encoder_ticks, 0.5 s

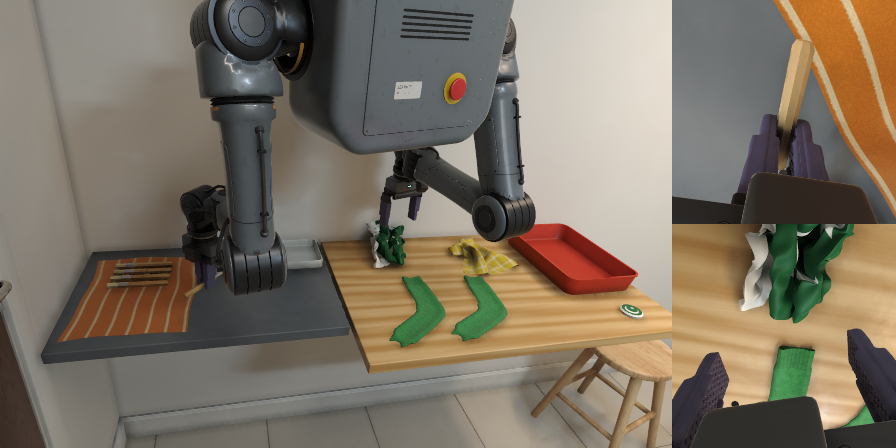R joints -30 -1 6 130 16 -100 -21, 250 -302 160, 0 0 -100, 0 -100 0, 94. L joints -15 2 -12 103 45 -88 84, 323 229 60, 0 0 -100, 89 45 0, 13. Torso joints 663. Base. Camera -581 484 687, 74 -51 -45, -54 -84 8
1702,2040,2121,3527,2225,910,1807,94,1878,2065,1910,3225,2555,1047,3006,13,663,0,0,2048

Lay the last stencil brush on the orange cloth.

1702,2041,2121,3527,2225,910,1807,94,1959,2042,2070,3150,2384,1035,2777,8,663,0,0,2048
